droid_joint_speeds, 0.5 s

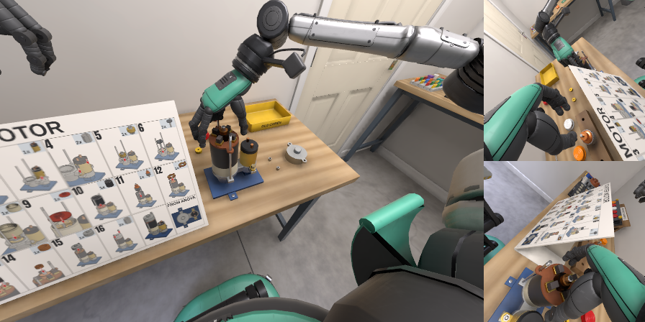R joints 127 59 -110 111 131 -63 -47, 425 -121 176, 0 -1 -100, 0 100 -1, 90, tips 15 -6 124, 24 99 125, 6 99 125, -10 40 66, -21 39 60. L joints 103 43 -57 79 116 -100 -41, 496 163 327, 1 0 -100, -1 100 0, 36, tips 15 -21 124, 24 -73 125, 6 -72 125, -10 -40 66, -22 -39 59. Torso joints 234. Base. Camera 136 -33 423, 60 -30 -74, -39 -92 5

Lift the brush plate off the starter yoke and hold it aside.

[0.00, 0.00, 0.00, 0.00, 0.00, 0.00, 0.00, 0.31, 0.000, 0.026, 0.000, 0.000, -0.023, 0.000, 0.000, -0.022, 0.000, 0.000, 0.000, 0.000, 0.000, 0.000, 0.000, 0.00, 0.00, 0.00, 0.00, 0.00, 0.00, 0.00, 0.62, 0.000, 0.000, 0.000, 0.000, 0.000, 0.000, 0.000, 0.000, 0.000, 0.000, 0.000, 0.000, 0.000, 0.000, 0.000, 0.000, 0.000, 0.000, 0.000]
